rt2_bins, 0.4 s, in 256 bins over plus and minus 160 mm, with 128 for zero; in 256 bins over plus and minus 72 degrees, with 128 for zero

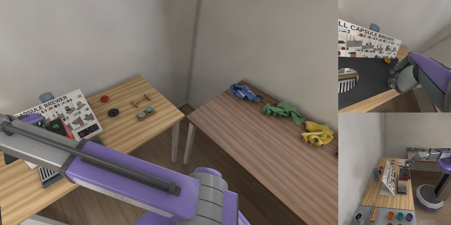R 639 372 330, -1 0 -100, 80 -60 -1, 13, tips 15 34 122, 23 62 123, 6 62 123, -8 31 78, -18 32 70. Base. Camera 22 130 894, 55 -36 -75, -55 -84 0

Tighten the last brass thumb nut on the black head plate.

0 121 123 125 128 128 148 157 128 121 128 128 135 128 128 134 128 128 128 128 128 128 128 128 128 128
